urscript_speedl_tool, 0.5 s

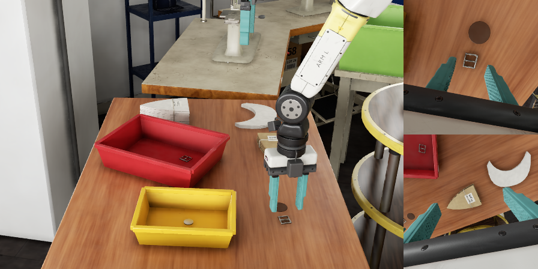R 132 443 1505, 0 100 0, 20 0 98, 110. L 206 729 1080, 0 100 0, 99 0 16, 52. Camera 777, 0 45 89, 100 -1 0

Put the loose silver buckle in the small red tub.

speedl(in_tool([0.001, 0.000, 0.000, 0.00, 0.00, 0.00]), a=5) # right
rq_move(0) # right
speedl(in_tool([-0.003, -0.002, 0.066, 0.00, 0.00, 0.00]), a=5) # left
rq_move(134) # left
